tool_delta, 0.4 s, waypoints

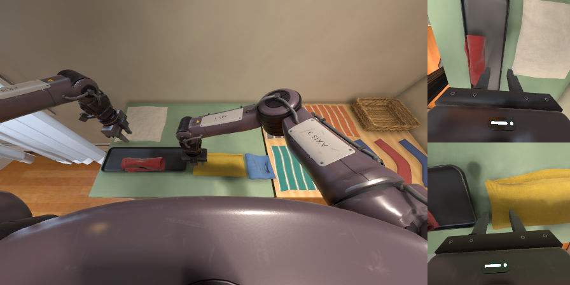R -83 687 269, 1 100 0, 100 -1 -2, 46. L -402 566 355, 0 100 0, 0 0 100, 37. Base. Head 0 60. Camera 1508, 0 87 49, 100 0 0

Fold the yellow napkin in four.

R500498528500500500500 L499500500 B500500500 E500499
